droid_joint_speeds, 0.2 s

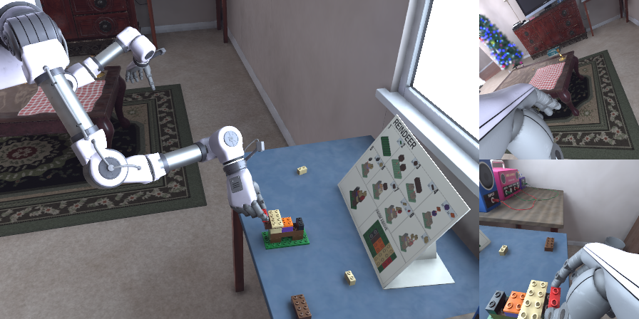R joints 0 35 85 -6 -89 140, 395 -635 852, 40 -25 -88, -66 -75 -8, 15, tips 14 24 124, 22 63 125, 5 45 63, -12 43 56, -28 40 51. L joints 18 -1 96 140 104 -98, 520 274 865, 12 1 -99, 4 -100 0, 96, tips 15 12 123, 26 -105 124, 5 -106 125, -16 -106 122, -40 -102 103. Torso joints 493. Base. Camera -174 -1282 1664, 49 64 -59, 79 -62 -2

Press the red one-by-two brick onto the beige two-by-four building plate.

[-0.01, -0.01, 0.01, 0.00, 0.00, 0.00, 1.00, 0.000, 0.000, 0.000, 0.000, 0.000, 0.000, 0.000, 0.000, 0.000, 0.000, 0.000, 0.000, 0.000, 0.000, 0.000, 0.00, 0.01, 0.01, 0.00, 0.00, 0.00, 0.00, 0.000, 0.000, 0.000, 0.000, 0.000, 0.000, 0.000, 0.000, 0.000, 0.000, 0.000, 0.000, 0.000, 0.000, 0.000, 0.000, 0.000, 0.000, 0.00]
